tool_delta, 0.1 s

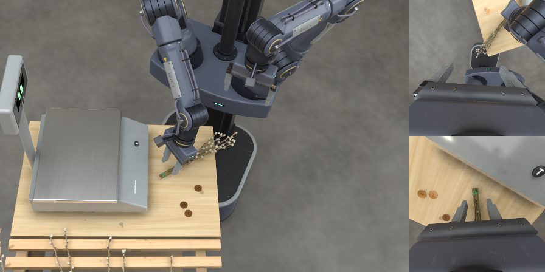R 61 1381 817, -21 97 -15, -59 0 81, 44. L 254 1106 901, 0 100 0, -93 0 37, 110. Camera 1423, 10 82 56, 99 -12 0

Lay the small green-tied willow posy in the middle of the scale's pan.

R496498513500500498500 L500500500
